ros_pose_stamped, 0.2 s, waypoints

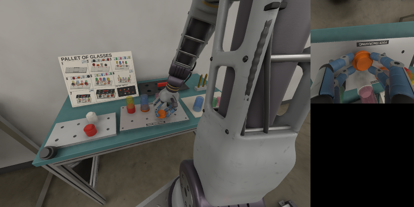R 657 -109 48, 13 21 -97, 31 92 24, 37, tips 19 -26 146, 18 27 146, -18 22 145, -18 -25 146. Base. Camera 300 146 467, 66 -39 -64, -51 -86 0
pose: {position: {x: 0.6567, y: -0.1085, z: 0.0478}, orientation: {x: 0.163, y: 0.979, z: 0.115, w: 0.049}}
gripper: {position: 0.0372}
thumb: {thumb_x: 0.0189, thumb_y: -0.0260, thumb_z: 0.1458}
index: {index_x: 0.0184, index_y: 0.0272, index_z: 0.1463}
middle: {middle_x: -0.0184, middle_y: 0.0217, middle_z: 0.1447}
ring: {ring_x: -0.0184, ring_y: -0.0250, ring_z: 0.1458}
base: {forward: 0.0000, left: 0.0000, turn_left: 0.000}

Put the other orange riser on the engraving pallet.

pose: {position: {x: 0.6567, y: -0.1086, z: 0.0480}, orientation: {x: 0.163, y: 0.979, z: 0.114, w: 0.049}}
gripper: {position: 0.0221}
thumb: {thumb_x: 0.0179, thumb_y: -0.0260, thumb_z: 0.1458}
index: {index_x: 0.0184, index_y: 0.0232, index_z: 0.1453}
middle: {middle_x: -0.0184, middle_y: 0.0247, middle_z: 0.1457}
ring: {ring_x: -0.0184, ring_y: -0.0240, ring_z: 0.1458}
base: {forward: 0.0000, left: 0.0002, turn_left: 0.000}
